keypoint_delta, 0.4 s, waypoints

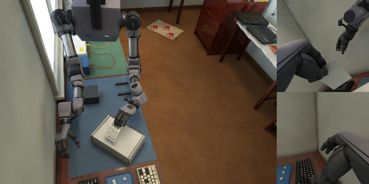R -254 997 470, 50 67 -55, -39 -39 -84, 69, tips 15 5 125, 24 89 126, 5 89 126, -15 89 121, -37 90 109. L -49 1022 656, -45 57 -68, 32 82 48, 0, tips 15 -42 123, 21 -53 125, 5 -53 125, -11 -49 121, -29 -50 109. Base. Camera 1989, 5 75 66, 100 -7 0

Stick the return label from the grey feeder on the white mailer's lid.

R500500501502503503498499496t500500500i500499500m500500500r500500500l500500500 L500500488507501496507501495t501492497i500505498m500503499r500500500l500500500 B500500500
